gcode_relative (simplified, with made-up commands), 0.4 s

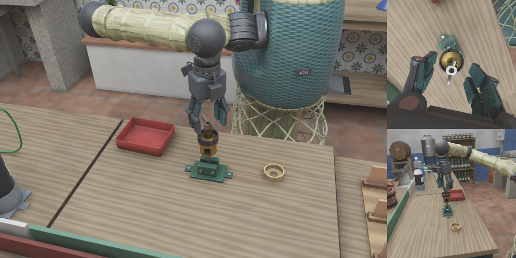R 589 -382 194, -1 0 -100, -41 91 0, 63. Camera 1334 -431 754, -79 1 -62, 5 100 -4

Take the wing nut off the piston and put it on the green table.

G91 G1 X0.0 Y0.1 Z-0.6 A0.0 B-0.2 C-44.7 S63.1
